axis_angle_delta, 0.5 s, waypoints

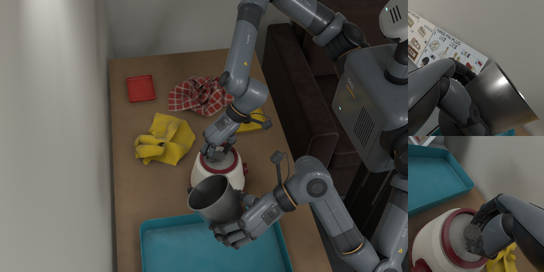R 517 -45 158, 2 -2 -100, 96 28 1, 26, tips 17 25 123, 25 69 125, 6 65 124, -14 43 56. L 589 243 310, 61 -49 -62, -62 -78 1, 90, tips 16 24 117, 27 -83 125, 6 -82 126, -16 -83 122. Camera 769 745 1241, -16 -62 -77, -97 24 1

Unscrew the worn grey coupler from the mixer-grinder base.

right position: -0.1 0.4 0.2; rotation: 0.06 0.01 -1.00 22.6; gripper: 3.3; thumb: 0.0 -0.3 0.0; index: 0.0 0.4 0.0; middle: 0.0 0.5 0.0; ring: 0.0 0.0 0.1
left position: 0.0 0.0 0.1; rotation: -0.99 -0.14 -0.03 0.2; gripper: 7.6; thumb: 0.0 -2.3 0.8; index: -0.2 2.6 -0.5; middle: 0.0 1.6 -0.4; ring: -0.1 0.6 -0.1
